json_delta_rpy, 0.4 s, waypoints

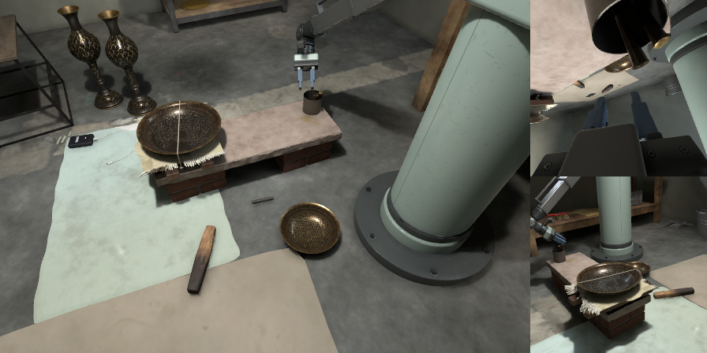R 198 -577 314, 32 73 -60, -88 46 9, 36. Camera 777 411 1036, -25 -62 -74, -92 39 -2

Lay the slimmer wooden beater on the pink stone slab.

{"arm": {"position": {"x": 135.0, "y": 101.1, "z": 2.7}, "rotation": {"roll": -2.6, "pitch": 17.9, "yaw": 9.5}, "grip": 0.71}}
